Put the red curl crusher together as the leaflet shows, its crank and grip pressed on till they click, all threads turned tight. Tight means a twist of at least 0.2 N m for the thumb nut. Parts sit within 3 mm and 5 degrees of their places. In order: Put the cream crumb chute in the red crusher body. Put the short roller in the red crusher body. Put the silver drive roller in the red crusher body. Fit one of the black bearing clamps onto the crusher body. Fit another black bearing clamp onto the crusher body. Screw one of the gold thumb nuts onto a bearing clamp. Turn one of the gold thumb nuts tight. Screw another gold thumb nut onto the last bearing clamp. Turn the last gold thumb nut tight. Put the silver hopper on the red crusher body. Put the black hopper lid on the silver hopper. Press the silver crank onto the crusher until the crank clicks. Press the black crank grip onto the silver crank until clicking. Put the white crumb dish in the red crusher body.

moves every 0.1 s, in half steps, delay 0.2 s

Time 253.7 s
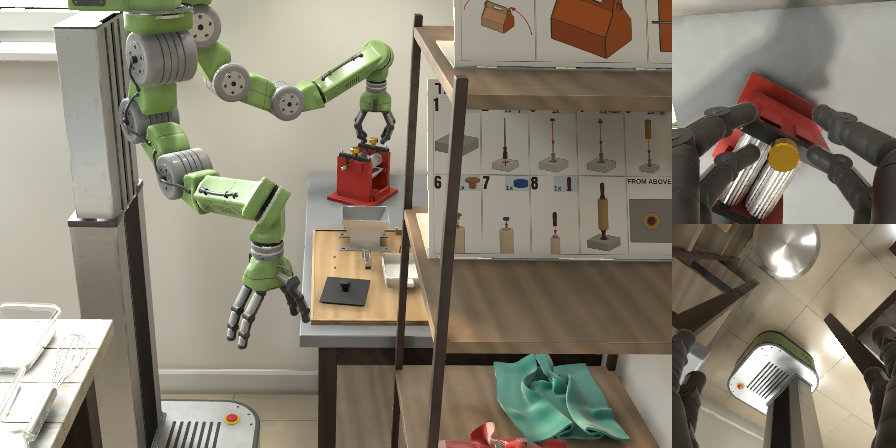C524 R472700576500600500423500436126t518426647i518574647m482574647r482426647e425646637 L535680815499599514600501498039t518528646i518472647m482473647r482527647e469642775

L483498495500390500500m500501500r500499500
L489498495500416500500t500494500i500506500m500506500r500494500e507480504
L491498497500458500500t500489500i500512500m500512500r500488500e506494503
Lt500489500i500512500m500511500r500489500
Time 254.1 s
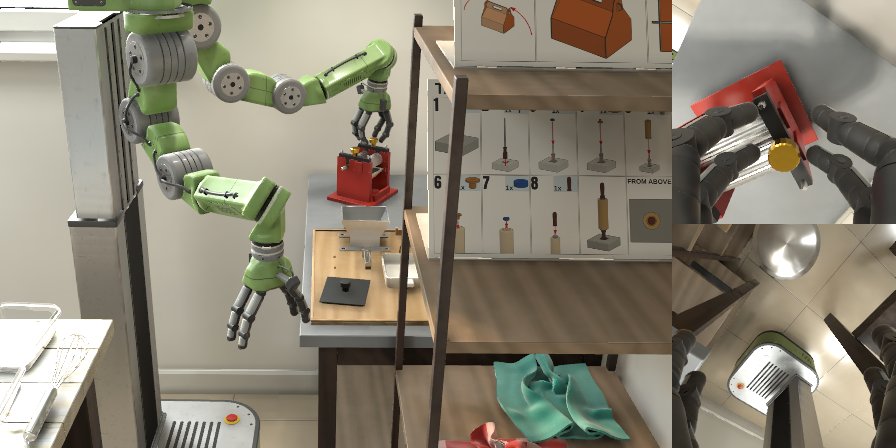C524 R472700576500600500423500436126t518426647i518574647m482574647r482426647e425646637 L532680814491599510579501562035t518526646i518474647m482475647r482525647e470637775

Lt500491497i500514495m500514495r500486495
L499498499500500500500t500483492i500526487m500528486r500471486
Lt500476486i500535477m500541474r500458474
Lt500481488i500527482m500541473r500458473
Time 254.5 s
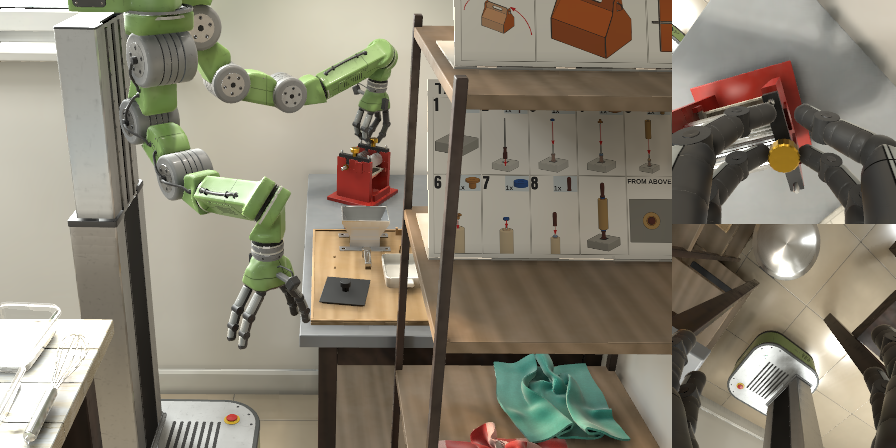C524 R472700576500600500423500436126t518426647i518574647m482574647r482426647e425646637 L532680814490599510575501566000t518510643i518494642m482482646r482519647e471637775

Lt500490494i500514491m500533481r500466481
L497496500t500496497i500505497m500525488r500474488
Lt500503501i500496502m500516494r500484494
Lt500510503i500487505m500506498r500494498
Lt500511504i500485506m500503499r500497499
Lt500501500i500498501m500513495r500487495
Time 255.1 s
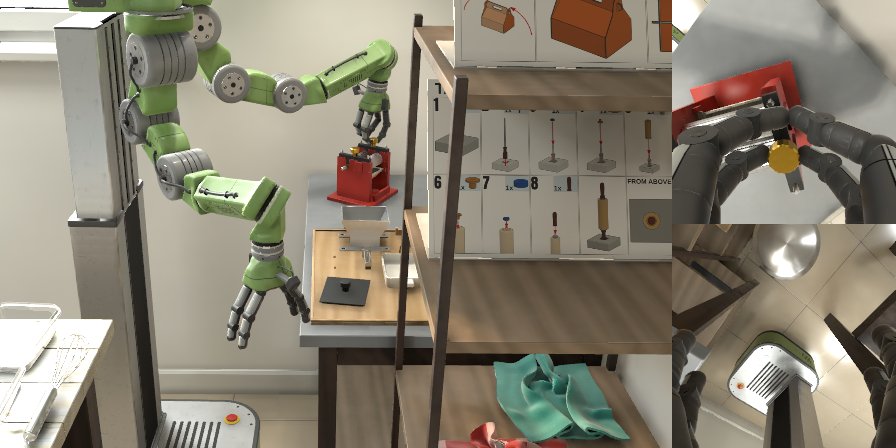C524 R472700576500600500423500436126t518426647i518574647m482574647r482426647e425646637 L532680814490599510575501566003t518512643i518493642m482482646r482519646e471637775

Lt500484492i500521488m500531484r500469484
Lt500472484i500537475m500544471r500456471
Lt500479488i500529480r500456471
Lt500486492i500519488m500539476r500460476
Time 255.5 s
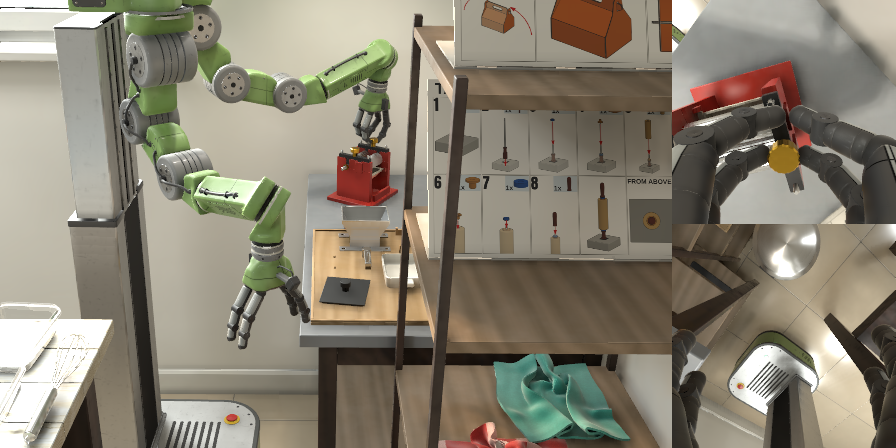C524 R472700576500600500423500436126t518426647i518574647m482574647r482426647e425646637 L532680814490599510575501566000t518508640i518498638m482483646r482518646e471637775

Lt500492496i500510494m500532483r500468483
Lt500499499i500502499m500524489r500476489
Lt500506502i500493504m500514495r500486495
Lt500512504i500484506m500504499r500496499
Lt500511504i500484506m500503499r500497499
Lt500494497i500508496m500522490r500478490
Lt500477488i500531482m500538478r500462478
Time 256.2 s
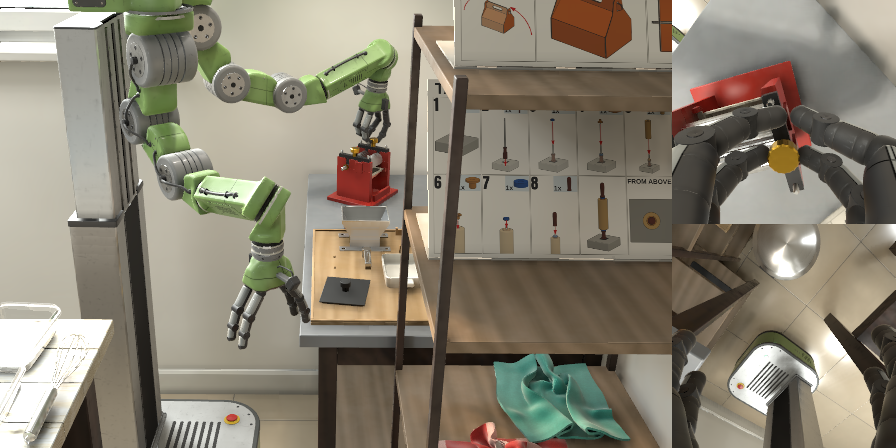C524 R472700576500600500423500436126t518426647i518574647m482574647r482426647e425646637 L532680814490599510575501566013t518517644i518487643m482481646r482519646e471637775

Lt500473485i500536476m500544471r500456471
Lt500483491i500523485m500543472
Lt500490495i500514492m500536480r500464480
Lt500497498i500506497m500528486r500472486
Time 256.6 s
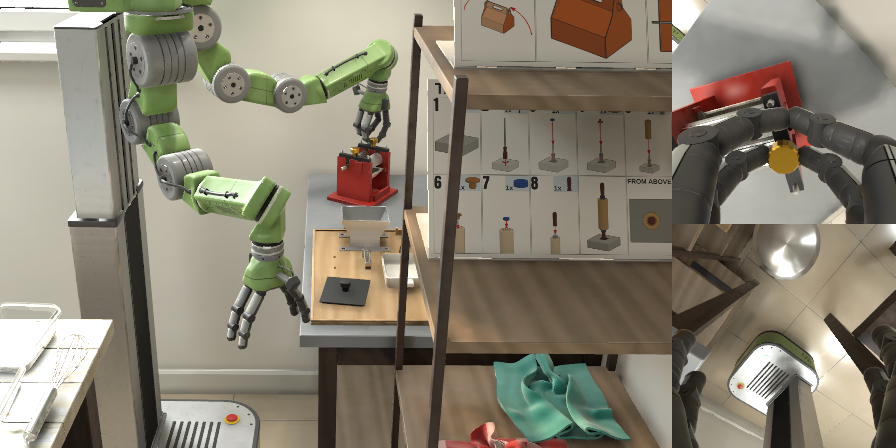C524 R472700576500600500423500436126t518426647i518574647m482574647r482426647e425646637 L532680814490599510576501566000t518508640i518497639m482483646r482518645e471637775

Lt500503501i500497501m500519492r500481492
Lt500510503i500488505m500509497r500491497
Lt500513505i500482507m500502500r500497500
Lt500503502i500495503m500512496r500487496
Lt500484494i500520490m500530485r500469485
Lt500471484i500538475m500544471r500456471
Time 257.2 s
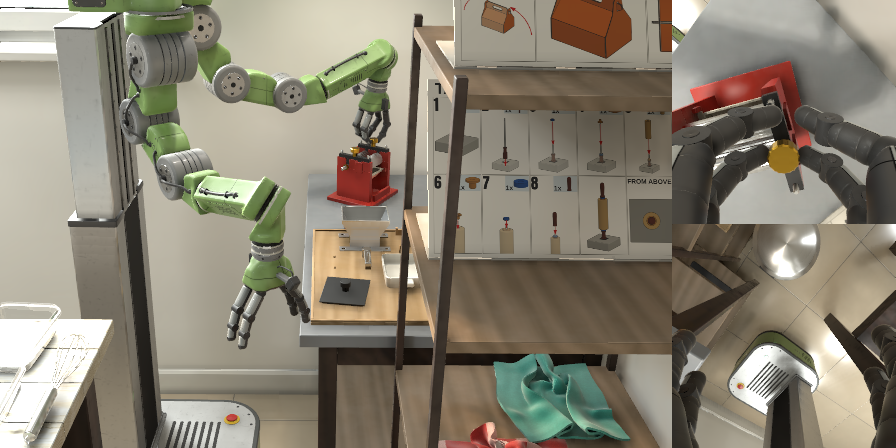C524 R472700576500600500423500436126t518426647i518574647m482574647r482426647e425646637 L532680814490599510575501566019t518519644i518484644m482481646r482519646e471637776

Lt500478487i500530479r500456471
Lt500487492i500518488m500540475r500460475
Lt500493496i500510495m500532483r500468483
Lt500500499i500501500m500524490r500476490
Lt500506503i500492504m500514495r500486495
Lt500512505i500483507m500504499r500496499
Lt500512504i500483506m500503499r500497499
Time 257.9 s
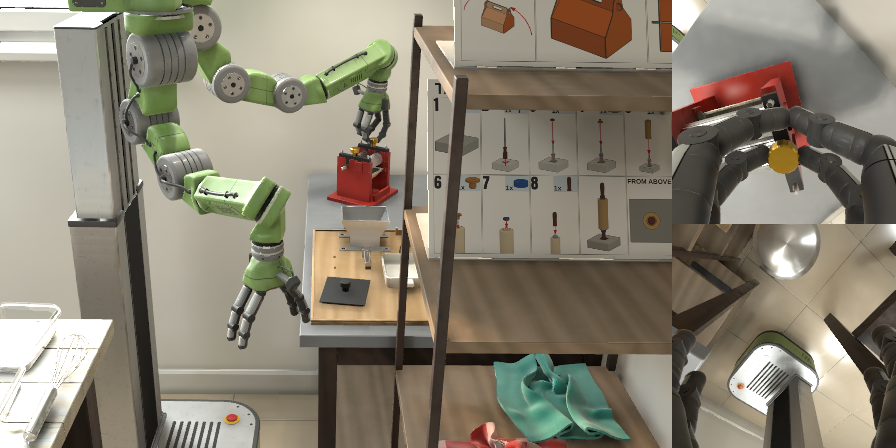C524 R472700576500600500423500436126t518426647i518574647m482574647r482426647e425646637 L532680814490599510575501566000t518510641i518497639m482482646r482518646e471637776

Lt500494497i500508496m500522491r500478491
Lt500476488i500531481m500538478r500462478
Lt500472485i500537475m500544471r500456471
Lt500484490i500523484
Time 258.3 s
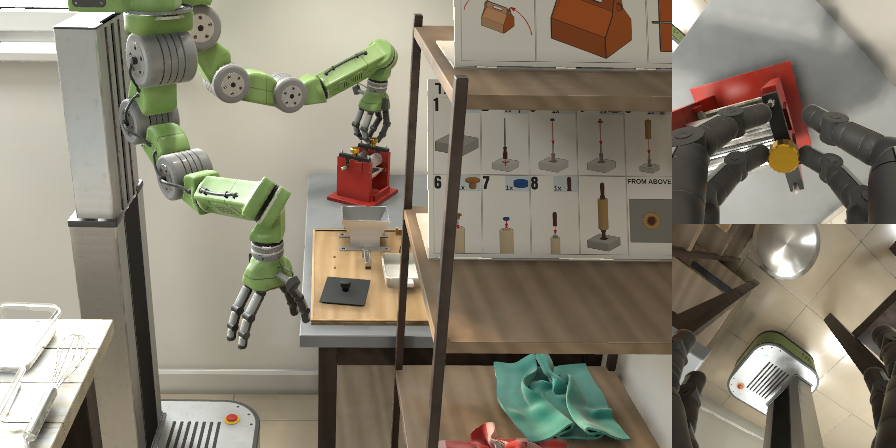C524 R472700576500600500423500436126t518426647i518574647m482574647r482426647e425646637 L532680814490599510575501566007t518513642i518490642m482482646r482518646e471637776

Lt500491495i500513493m500536480r500464480
Lt500497498i500505498m500528486r500472486
Lt500504501i500496502m500519492r500481492
Lt500510504i500488506m500509497r500490497
Lt500513505i500482507m500502499r500497499
L500498500500518500500t500503501i500495502m500512495r500487495
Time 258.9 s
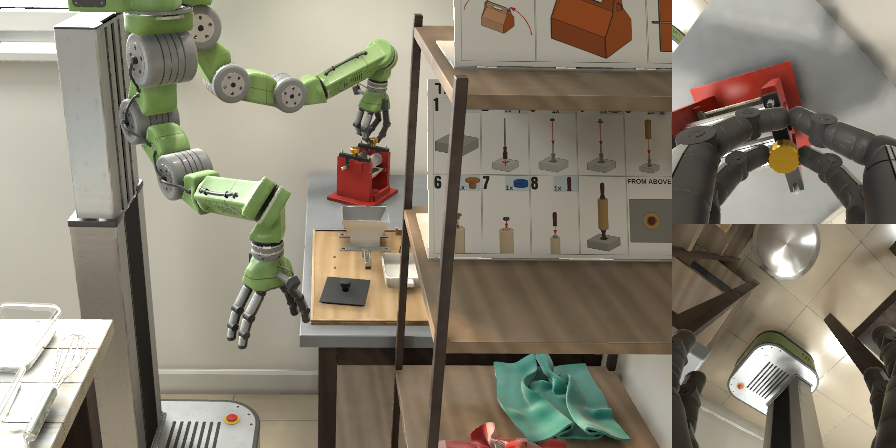C524 R472700576500600500423500436126t518426647i518574647m482574647r482426647e425646637 L532680814490599510575501566003t518513642i518493640m482482646r482519646e471637776

L503498503500548500500t500484493i500520489m500530485r500469485
L503498503500552500500t500471484i500537475m500544471r500456471
L501498501500528500500t500478488i500530480m500543472r500457472
L499496499t500487493i500518490m500539476r500461476
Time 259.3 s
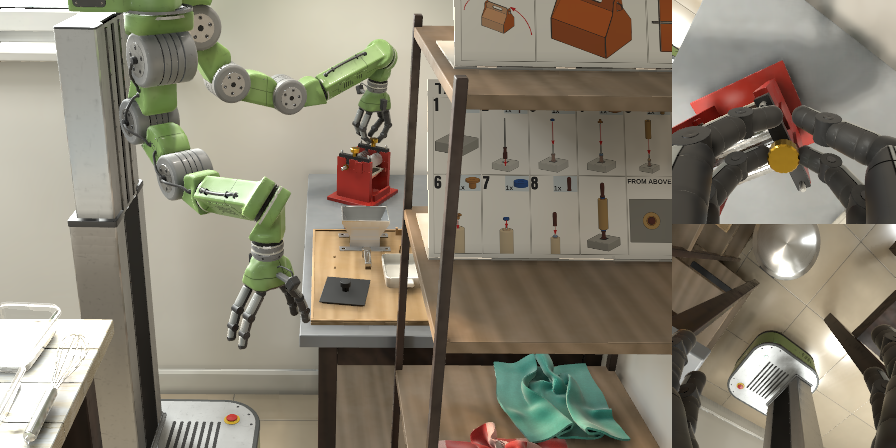C524 R472700576500600500423500436126t518426647i518574647m482574647r482426647e425646637 L533680815492599512589501546000t518508640i518498637m482483645r482517645e470639775

Lt500494497i500509496m500531484r500468484
Lt500500499i500501501m500523490r500477490
Lt500506502i500492504m500514495r500486495
Lt500512505i500483507m500504499r500496499
Li500485506
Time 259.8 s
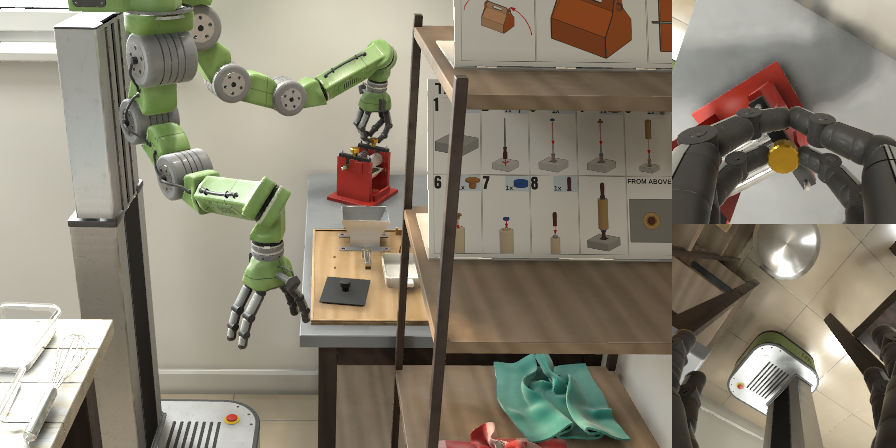C524 R472700576500600500423500436126t518426647i518574647m482574647r482426647e425646637 L533680815493599512590501543000t518510640i518497639m482483645r482518646e470639775

L497498500500504500500t500493497i500509495m500523490r500476490
L500500500500526500500t500476487i500532480m500539477r500461477
L504498501500552500500t500473485i500535476m500543472r500456471
L507498501500568500500t500485492i500520487m500541474r500458473
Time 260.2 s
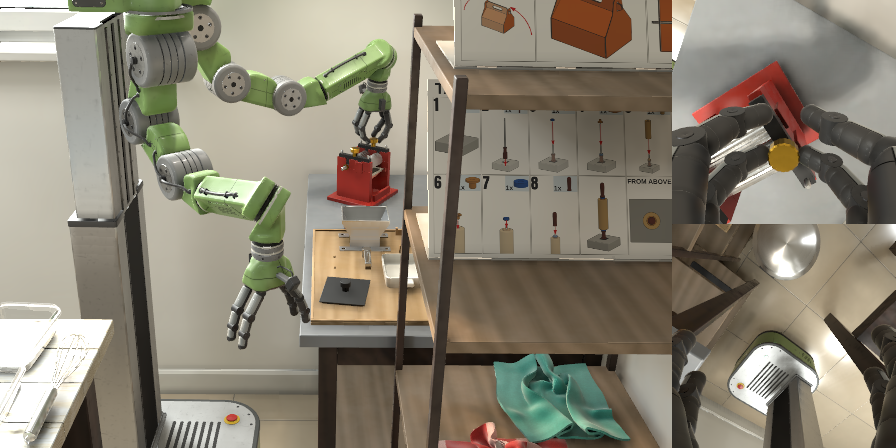C524 R472700576500600500423500436126t518426647i518574647m482574647r482426647e425646637 L533680815493599512591501541004t518512642i518492641m482483646r482518646e470639775

L507498501500572500500t500492496i500511494m500534481r500465481
L503498503501552499500t500498499i500503499m500526488r500474488
Lt500505502i500495503m500517494r500484494
L499498507500506500500t500511504i500486506m500507498r500494498
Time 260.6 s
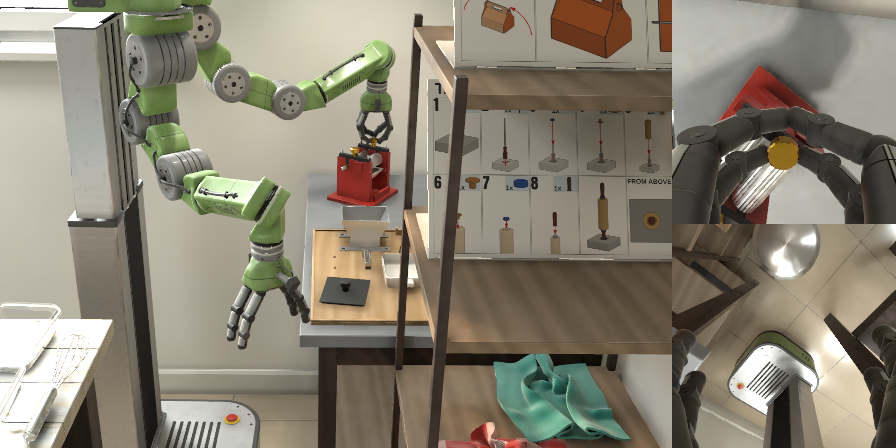C524 R471700575500600500423500436126t518426647i518574647m482574647r482426647e424646636 L535680814499599514600501497000t518508640i518497638m482483645r482517645e469643774

L497498509t500513505i500483507m500502500r500498500
Lt500499500i500500501m500516494r500485494
Lt500481491i500524486m500534482r500467482
Lt500471484i500538475m500544471r500457471
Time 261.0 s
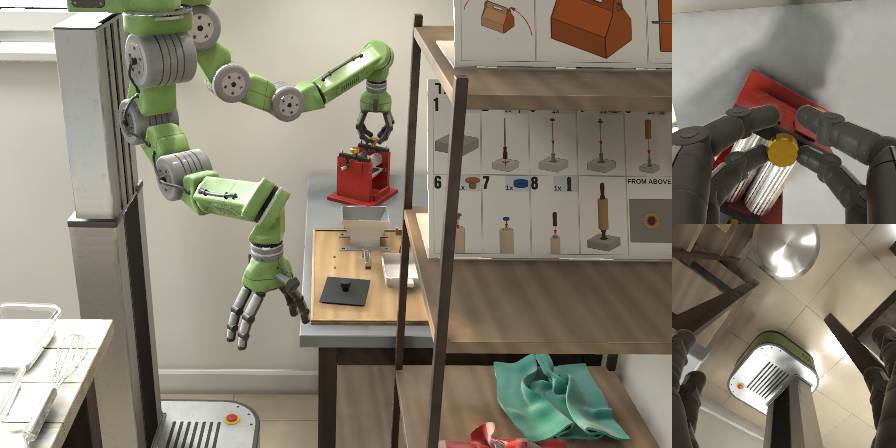C524 R472700575500600500423500436126t518426647i518574647m482574647r482426647e425646636 L535680814500599514600501491020t518520645i518484644m482481646r482518646e469643775

Lt500481489i500527481m500542474r500459474
Lt500496497i500508495m500527486r500474486
Lt500513504i500484506m500503498r500497498
Lt500522506i500472509m500491501r500509501
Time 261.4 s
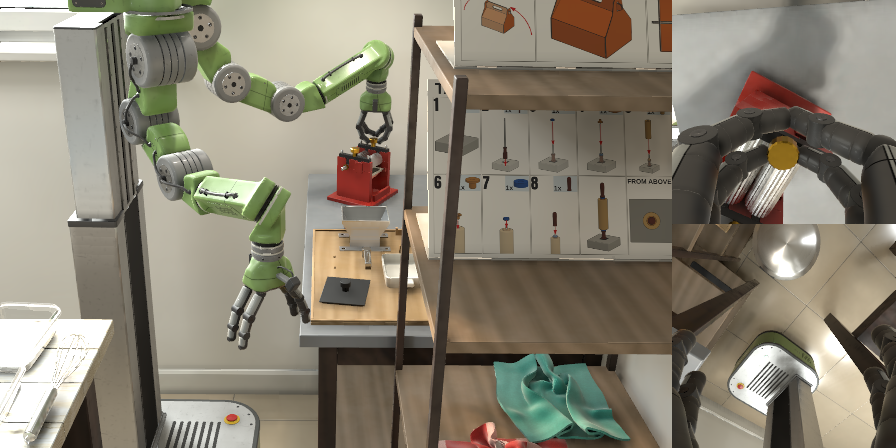C524 R472700576500600500423500436126t518426647i518574647m482574647r482426647e425646637 L535680814500599514600501491000t518508640i518498638m482482646r482517645e469643775

Lm500490501r500511501
Lt500510503m500490502r500510502
L494500500500482500500t500502501i500495501m500496501r500504501
L490498499500438500500t500499500i500499500
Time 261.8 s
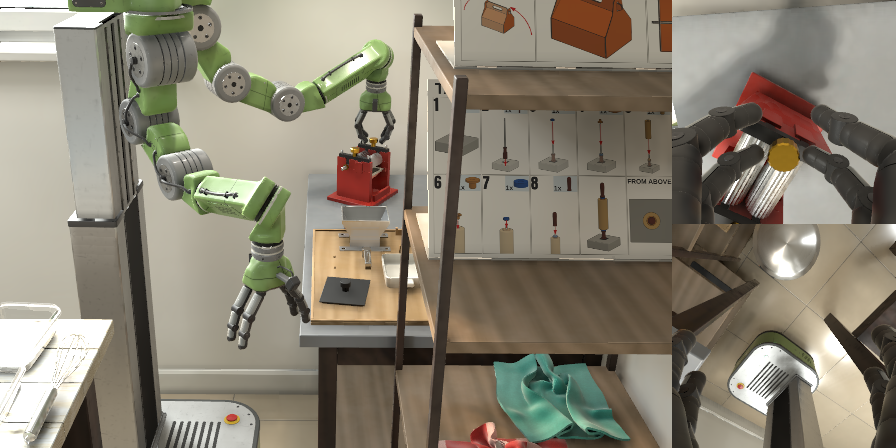C524 R472700576500600500423500436126t518426647i518574647m482574647r482426647e425646637 L535680815500599514600501491041t518529646i518472646m482473647r482527646e469643775

L484498496500400500500i500501500r500499500
L484498493500384500500t500499500m500501500
L484500490500382500500
L487498490500380500500t500499500
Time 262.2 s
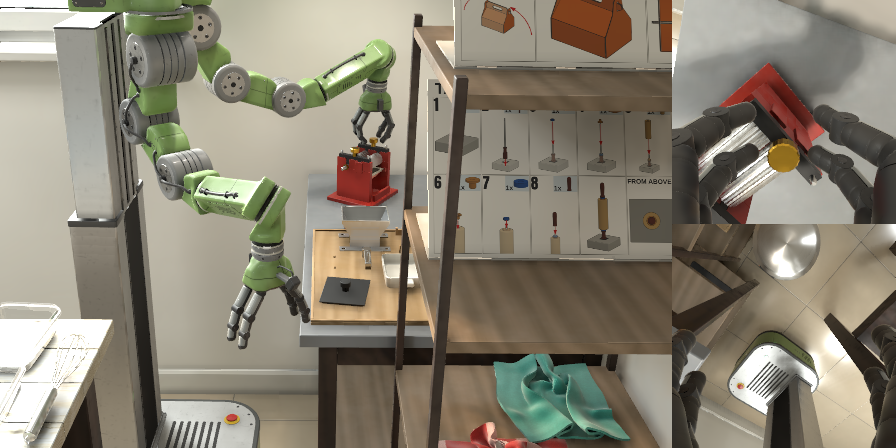C524 R472700576500600500423500436126t518426647i518574647m482574647r482426647e425646637 L533680814492599512588501548041t518528646i518472647m482472647r482528647e470638775

L489498489500380500500e507468510
L491498486500382500500t500499500i500501500
L496498485500380500500
L498498484500380500500
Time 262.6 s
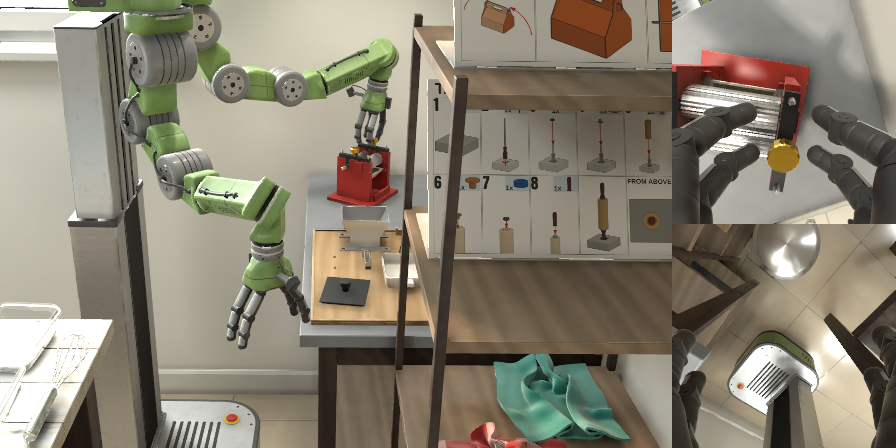C524 R472700576500600500423500436126t518426647i518574647m482574647r482426647e425646637 L531680812486599502522501598039t518528646i518472647m482473647r482527647e471631777

L501498484500382500500
L504498484500382500500
L507498487500380500500
L510498490499382499500
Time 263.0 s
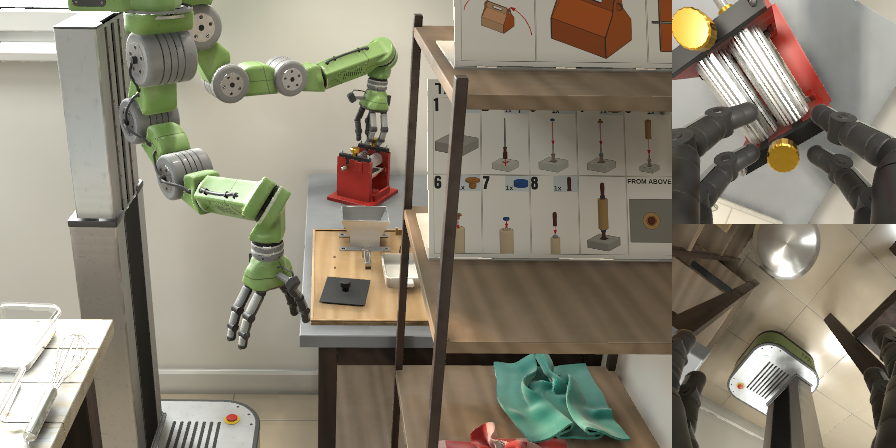C524 R472700576500600500423500436126t518426647i518574647m482574647r482426647e425646637 L532680808489599492441500581038t518527646i518473647m482473647r482527647e470625778

L508498494499400499500t500496500i500504500m500506499r500495500e490494502
L504498496499442499500t500491500i500510500m500511499r500489500
L500498497500480500500t500489500i500512500m500512500r500488500
L499498499t500495498i500509497m500509497r500491497
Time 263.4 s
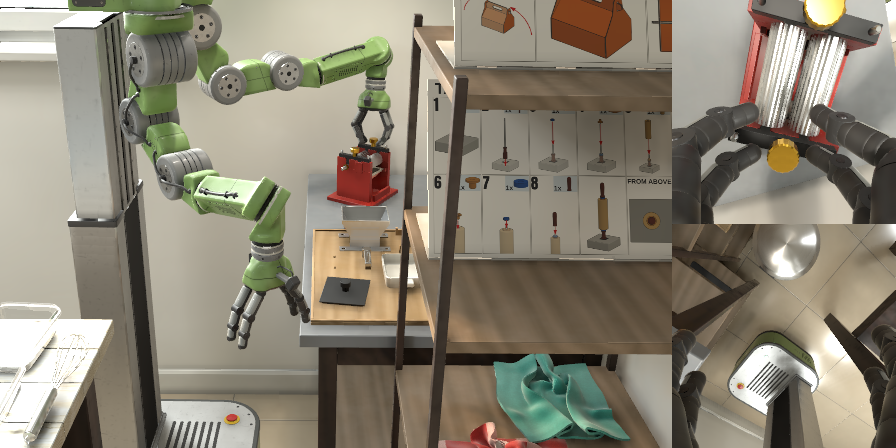C524 R472700576500600500423500436126t518426647i518574647m482574647r482426647e425646636 L534680807497599486404501527030t518523646i518477647m482478647r482523647e468623778

Lt500486494i500522490m500524489r500476489
Lt500476487i500534479m500538477r500462477
Lt500474485i500534477m500544471r500456471
Lt500483490i500523485m500542474r500458473
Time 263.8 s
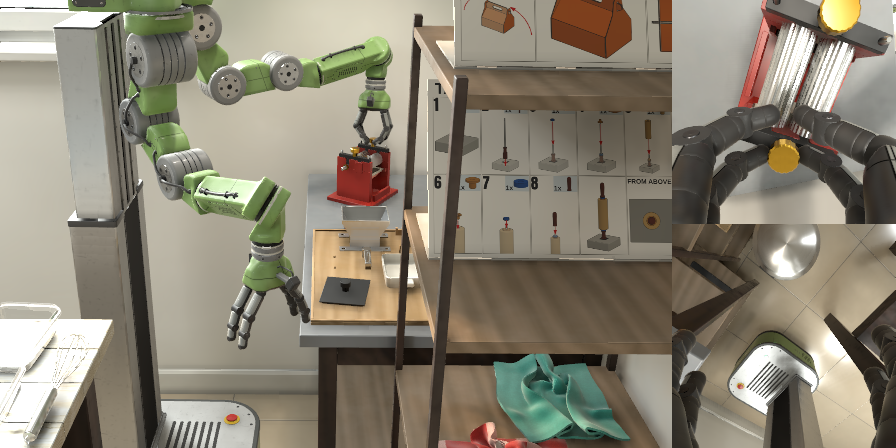C524 R472700576500600500423500436126t518426647i518574647m482574647r482426647e425646636 L534680807497599486403501525000t518508641i518497639m482483646r482518646e468623778

Lt500490494i500514492m500534481r500465481
Lt500496498i500505498m500526488r500474488
Lt500503500i500496501m500517493r500483493
Lt500509503i500487505m500507498r500493498
Lt500512504i500484506m500503500r500497499
Lt500499500i500501500m500516494r500483494
L497498500t500482491i500524487m500534482r500466482
